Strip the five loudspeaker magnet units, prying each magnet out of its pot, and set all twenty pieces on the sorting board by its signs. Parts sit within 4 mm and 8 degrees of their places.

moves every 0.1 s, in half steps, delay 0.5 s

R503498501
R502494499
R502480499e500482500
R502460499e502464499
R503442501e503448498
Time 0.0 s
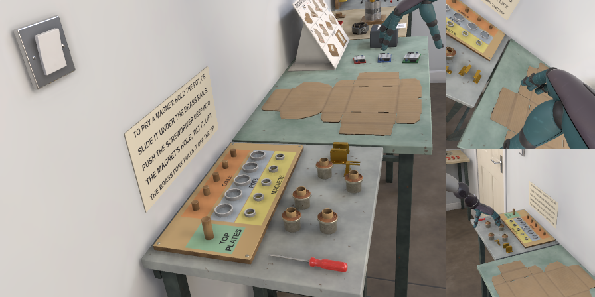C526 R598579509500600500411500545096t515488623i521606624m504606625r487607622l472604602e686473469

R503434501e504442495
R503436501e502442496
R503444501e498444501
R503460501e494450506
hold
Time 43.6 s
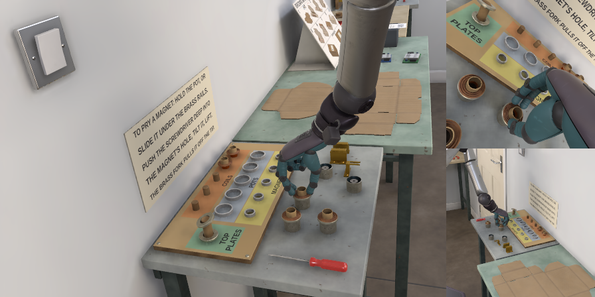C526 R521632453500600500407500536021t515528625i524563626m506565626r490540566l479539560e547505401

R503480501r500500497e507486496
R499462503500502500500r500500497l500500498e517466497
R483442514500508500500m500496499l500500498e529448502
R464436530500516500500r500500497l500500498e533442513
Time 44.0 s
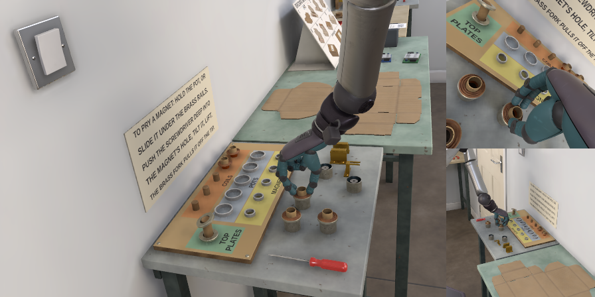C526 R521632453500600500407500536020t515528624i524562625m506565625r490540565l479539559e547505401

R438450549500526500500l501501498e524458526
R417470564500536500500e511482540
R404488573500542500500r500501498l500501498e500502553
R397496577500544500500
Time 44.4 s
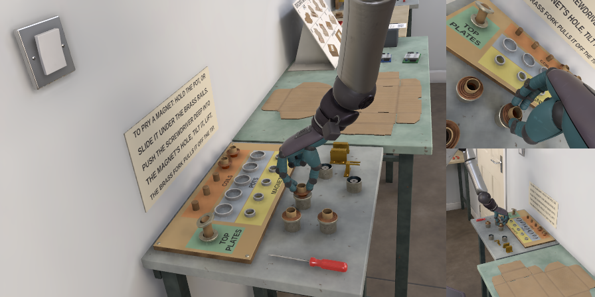C526 R521627454501600500407500537017t514529624i524562625m506561624r490540561l479539556e549501401

R398498579501546502500
R398498579501546502500r499502499l500501499
R398498579501546502500
R398498579501544502500
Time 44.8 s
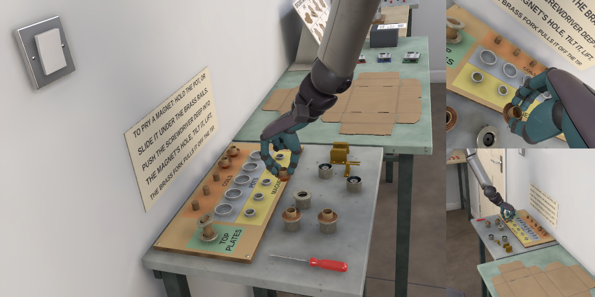C526 R509621462501600500415501552017t514530624i524562626m506561624r490540559l479540553e552496406

R401498577500544500500
R407502571500540500500
R431518553500530500500
R459534533501520502500
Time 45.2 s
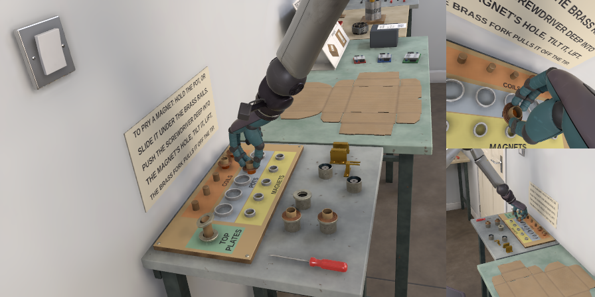C526 R492622475501600500430501572017t514530624i524562626m506561624r490542557l478541552e552499421

R485534513
hold
hold
hold
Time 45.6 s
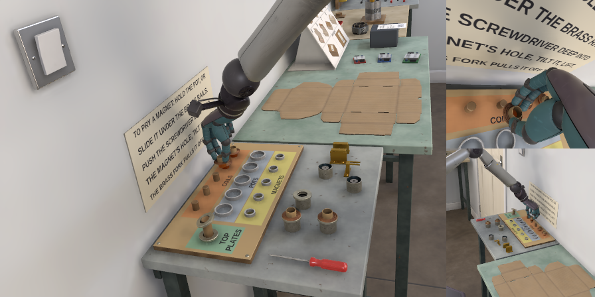C526 R476622487501600499448501586017t514530624i524562626m506561624r490542557l478541552e550510432

hold
R501500502
R502502503
R502510503
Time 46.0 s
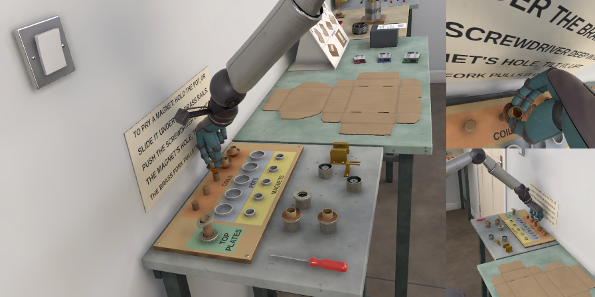C526 R474627488500600500452501588017t514530624i524562626m506561624r490542557l478541552e548516433

R504520502
R503532501
R503538501
R503530501
hold
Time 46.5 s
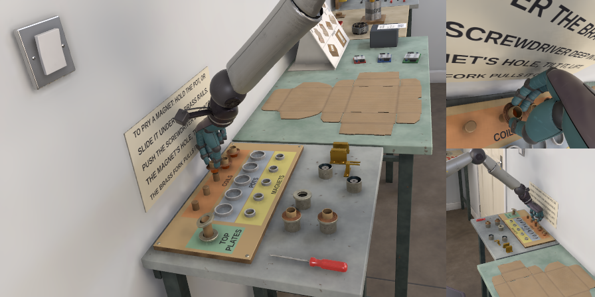C526 R474627489500600500452500588017t514530624i524562626m506561624r490542557l478541552e548517433

hold
hold
hold
Rt501503499i500498499m500502500r500500502l500500501
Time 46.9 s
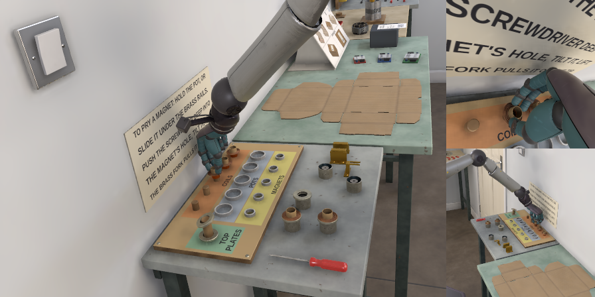C526 R474632489500600500452500588017t514529624i524562625m506561624r490542557l478541552e547520433

Rt501499500i500503500m500505501r501497504l501498503
Rt501496500i500506500m500507501r500498506l501498506
Rm500506501r500499504l500499503
Rt500496501i500504500m500505501r500500502l500500502
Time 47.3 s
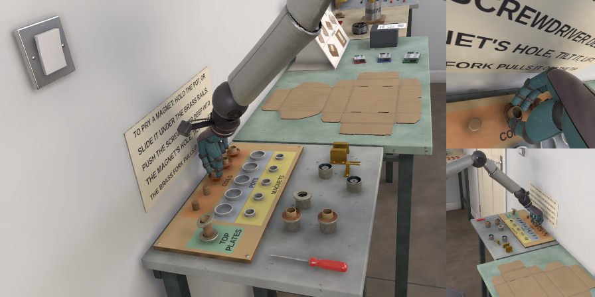C526 R474633489500600500452500588017t514529624i524562625m506561624r490542557l478541552e546522433

R502494499t500499500m500502500r500500502l500500502
R505470497500498500500r500500502
R512446493500496500500t500495500i500506500m500505500r500500502
R538442474500484500500t500488500i500512500m500512500r500500502l500500501
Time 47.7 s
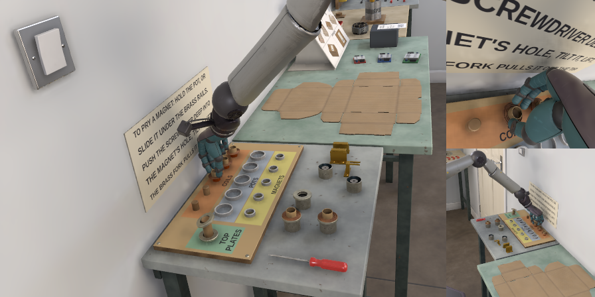C526 R474633489500600500452500588023t515527624i524566625m506566625r490540562l479539556e546522433

R569456451500472500500
R595476432500462500500
R608488422500456500500m500502500
R612494418499454498500
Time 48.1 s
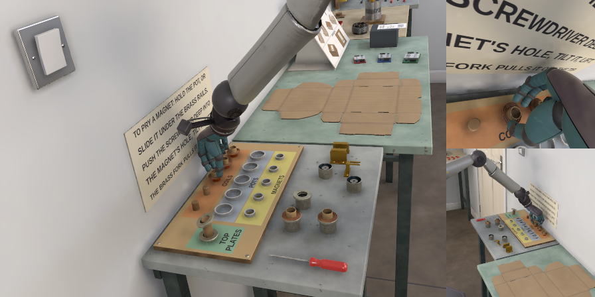C526 R475630489500600500451500587030t515524624i524569625m506570625r490540565l478539558e547519432

R612496418499454498500e498468395
R613496419499456498500e498482395
R611496420497456499500e498492404
R611496420498456501500e503492425
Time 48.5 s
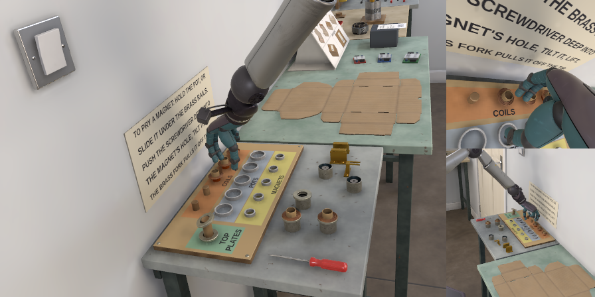C526 R486625480500600500436500577051t515514624i524580625m506581625r490540566l478539559e550505423

R606496423498456501500e504492442
R592496436500462500500e505494460
R572496449500470500500e504496475
R545498470e504498486
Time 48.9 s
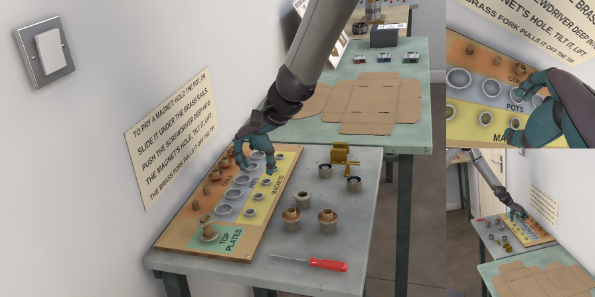C526 R504624466501600501419500559052t515513624i524580625m506581625r490540566l478539559e549501406

R523500484
R509500495
hold
hold
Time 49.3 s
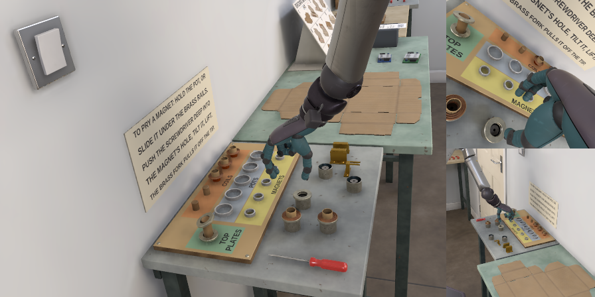C526 R519624455500600501408500540052t515513624i524580625m506581625r490540566l478539559e550500397

R503526501
R501550502
R501564502
R501558502500498500500
R503538501
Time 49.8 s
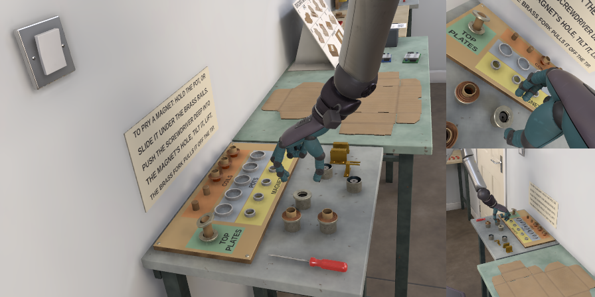C526 R522624453500600500407500536052t515513624i524580625m506581625r490540566l478539559e550500397

hold
hold
Rt500506500i500495500m500495500
hold
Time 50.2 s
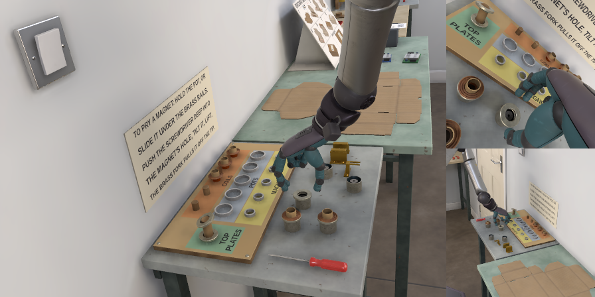C526 R522632453501600500407500536052t515513624i524580625m506581625r490540566l478539559e546508397

Ri500495500m500495500
Rt500504500i500495500m500495500
Rt500503500i500495500m500495500
Rt500503500i500495500m500495500
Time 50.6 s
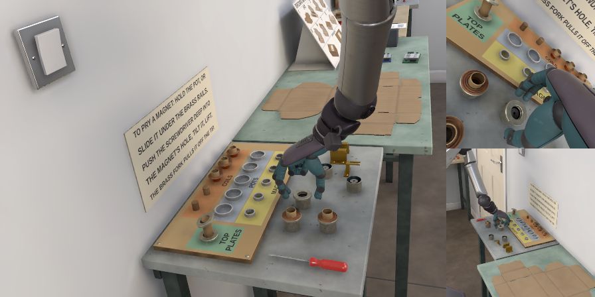C526 R522635453501600500407500536052t515513624i524580625m506580625r490540566l478539559e545510398

Rt500504500i500495500m500495500
Rt500499500i500501500m500495500
Rt500501500i500499500m500499500
Rt500506499i500497499m500499499r500500499
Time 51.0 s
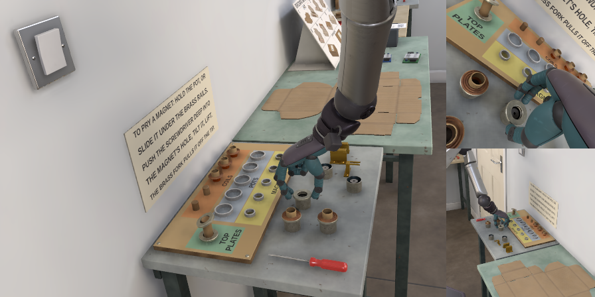C526 R522635453501600500407500536037t515520624i524572625m506573625r490540566l478539559e545510397

R503496501t500508499r500500497l501500497
R503480501t500506499e507484496
R500460500m500498499r500500497e516464496
R483438494t501506499i499496499m500497499r500500497l500501498e527442491
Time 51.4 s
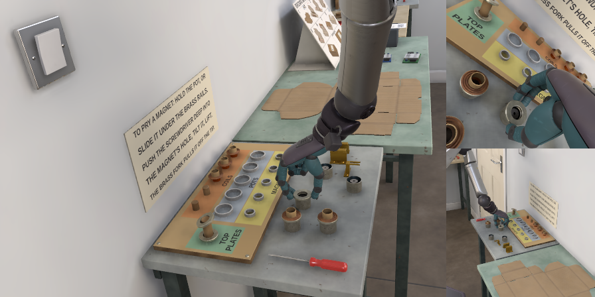C526 R522635453501600500407500536036t515519624i524571626m506569626r490540566l478539559e545510398

R461430483e535430489
R429444472r500501498l500501498e531444485
R404468461t501507499r500501498l500501498e519468485
R388488453r500501498e507490489
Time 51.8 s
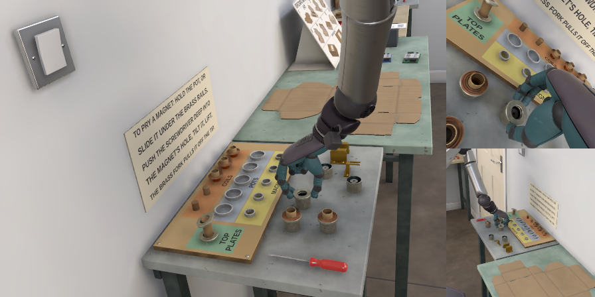C526 R522632453501600500407500536034t515521624i524570625m506570625r490540563l479539556e546508397

R382496450r500501498e501500497
R379498449l500500499e498504508
R379498449r500501498e496506521
R379498449t501508499e492508539
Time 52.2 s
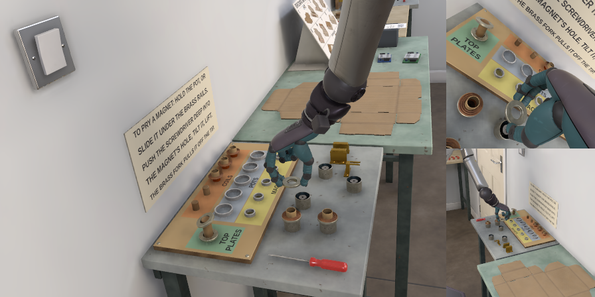C526 R512623450501600500407500536034t515521624i524570625m506570625r490541560l479541554e551499395

R383498452t501509499i499495500m500496500l500500499e491510556
R395500457m500496499r499501499e489516566
R413504465
R443504477r500501499l500501499
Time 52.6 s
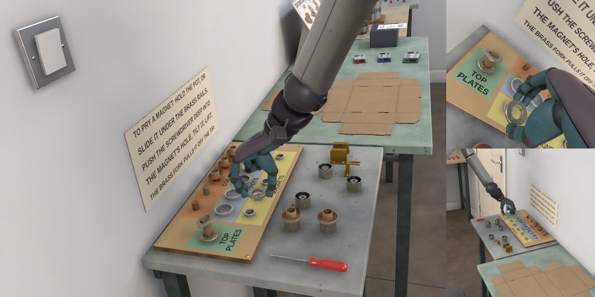C526 R493624441501600500407501536034t515521624i524570625m506570625r490542558l478541553e551499396

R470500487
hold
R500498500
hold
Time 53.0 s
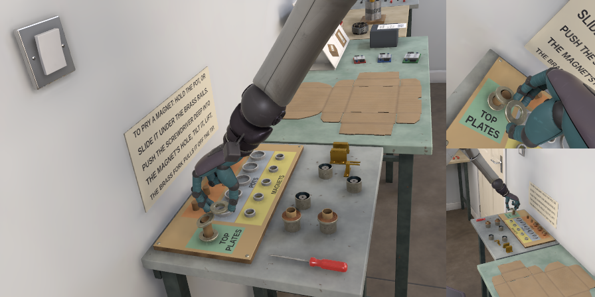C526 R475624434501600500407501536033t515521625i523570626m506569625r490543557l478541552e549501405

hold
R503506501
R503516501
R501526502
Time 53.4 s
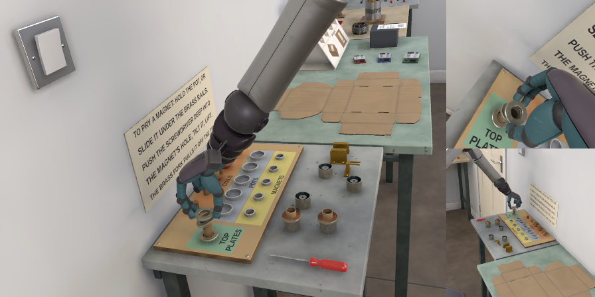C526 R471624432501600500407500536033t515521625i523570626m506569625r490543556l478542551e549502408

R501534502
R503540501
R503542501
R503530501
hold
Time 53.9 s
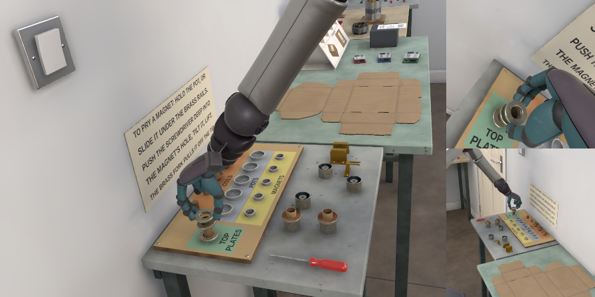C526 R471627432501600500407500536033t515521625i523570626m506569625r490543556l478542551e548504407

Re495510491
hold
hold
hold
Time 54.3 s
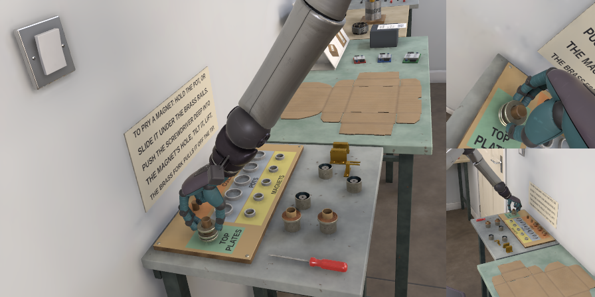C526 R471633433501600500407501536033t515521625i523570626m506569625r490543556l478542551e545510403

hold
Rt500509498m500497499
Rt500505499i500497499m500499499
Rt501500500i500499500m500499500
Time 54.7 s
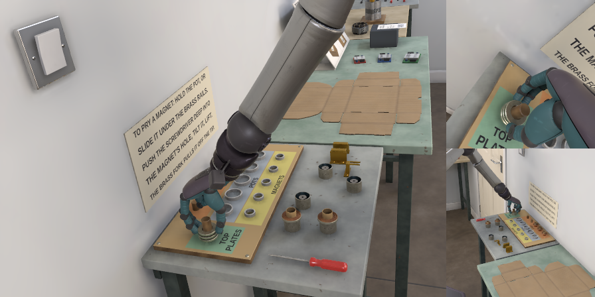C526 R471634433501600500407500536033t515521625i523570626m506569625r490543556l478542551e545511402

Rt500498500i500502500m500502500
Rt500496500i500505500m500504500
Rt500494500i500509500m500508500r500499502l500499501
Rt500496500i500506500r500498504l501498505
Rt500499500m500504500r500499503l500499503
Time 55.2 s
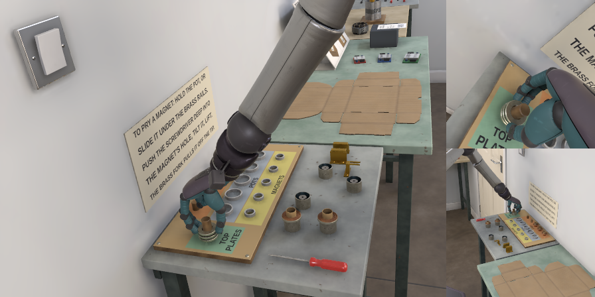C526 R471634433501600500407500536034t515521624i524570626m506570625r490543556l478542551e545511402

Rr500498507l501498505
R503482501i500499499r500499505l501499504
R503454501r500499505
R523436501t500506500i500494500m500495500l500500503
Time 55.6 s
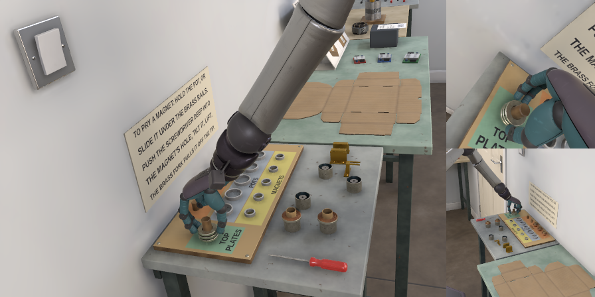C526 R471634433501600500407500536045t515516625i524577626m506575625r490542557l478542552e545511402

R562436499t500505500i500496500
R601454495t500505500i500495500m500495500
R625472493t500501500i500499500m500499500e530470386
R636484496t500505499i500497500m500498500r500500499l501500499e527484390
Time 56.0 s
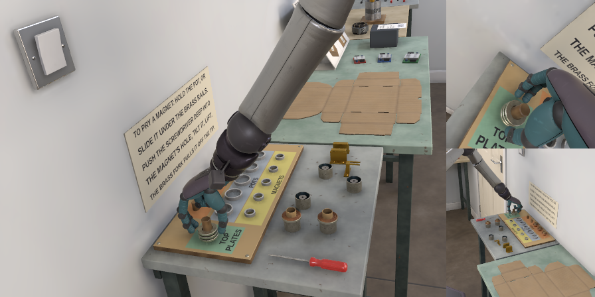C526 R471633432501600500407500536046t515516624i524577625m506578625r490540564l479539558e546509403

R640488499t500502500i500498500m500498500r500500501l501500500e527492402
R642490499t500504500r499500500l500500499e525494419
R643492497t499499500m500501500r500500501l500499500e524496433
R643492497t499500500m500499500e522498446
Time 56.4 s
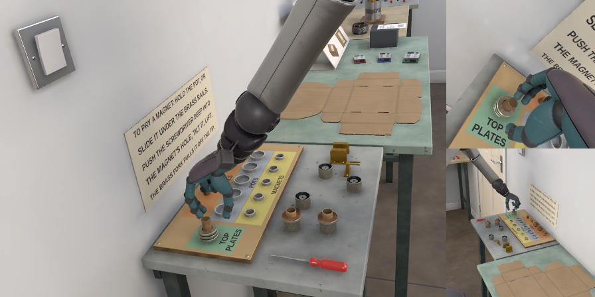C526 R480624432501600500407500535036t515521625i524572625m506572625r490540566l478539560e551500393

R640494496e518500455
R628494498m500499500e514502464
R607494499l500501500e508504474
R577496498e506504483
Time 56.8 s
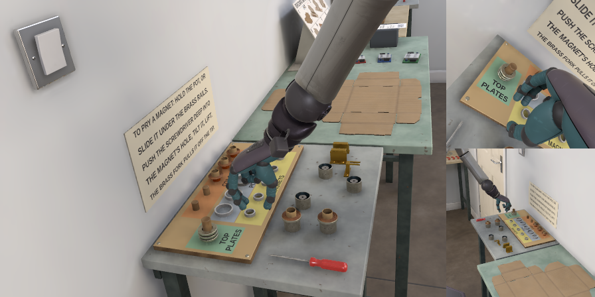C526 R502622431500600500407500536031t516524624i524570625m506571625r490540566l479539559e555499378

hold
R520500498
hold
hold
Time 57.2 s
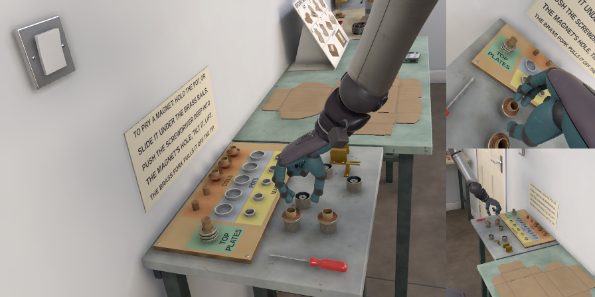C526 R522621431500600500407500536031t515524624i524570625m506570625r490540566l479538559e557499373

hold
R501524502
R498548504
R498564504
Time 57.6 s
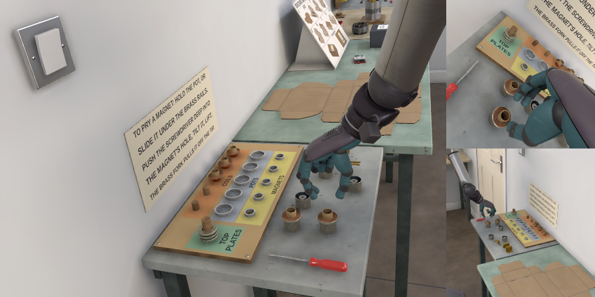C526 R531621430500600500407500536031t515524624i524570625m506570625r490540566l479539559e558500370

R499558503e469568495
R503538501e482548492
hold
R503506501
Rt500505500i500495500m500495500
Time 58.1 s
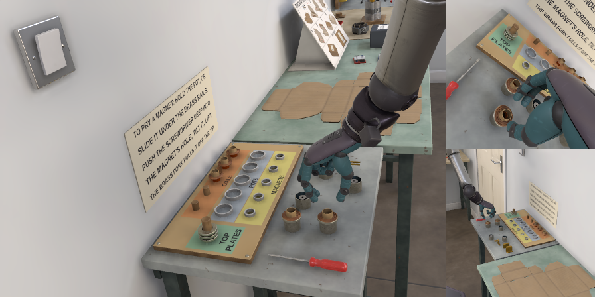C526 R531625431501600500407501536031t515524624i524570625m506570625r490540566l479539559e554506370

hold
Ri500495500
Rt500504500i500495500m500495500
Rt500504500i500495500m500495500
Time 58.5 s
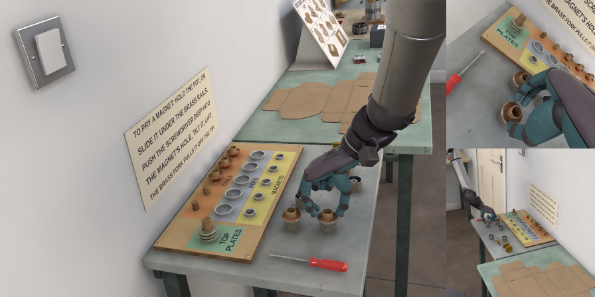C526 R531632431501600500407500536031t515524624i524570625m506570625r490540566l479539559e552512369

Rt500501500i500495500m501500500
Rt500499500i500495500m500501499
Rt500503500i500499500m500497499
Rt501508499i499497499m499495499r500500498l500500499
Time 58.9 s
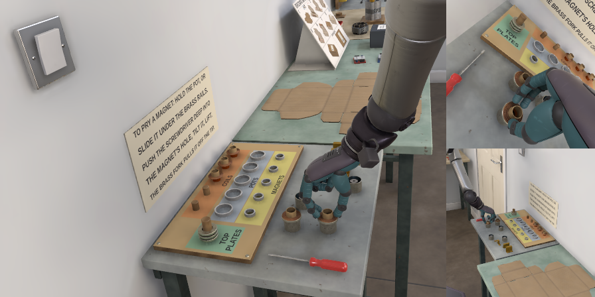C526 R531632431501600500407500536022t515528624i524565625m506566625r490540566l479539559e552512369

Rt501509498m500494499r500500497l501500497
R503498501
R503480501m500495498r500500497
R499460503500502500500r500500497l500500498
